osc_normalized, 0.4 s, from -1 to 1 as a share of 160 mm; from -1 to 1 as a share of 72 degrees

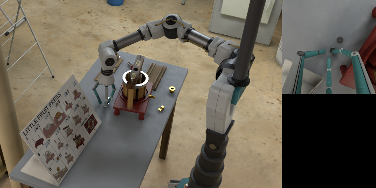R 624 20 15, 3 7 -100, -99 -17 -4, 27, tips 0 -20 199, 16 9 198, -18 10 200. Base. Camera -194 1241 1378, 33 -67 -66, -86 -50 7

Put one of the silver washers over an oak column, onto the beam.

[-0.024, -0.060, 0.125, -0.035, 0.018, 0.000, 0.66, 0.000, 0.000, 0.000, 0.009, 0.003, 0.000, 0.000, 0.000, 0.000, 0.000, 0.000, 0.000]
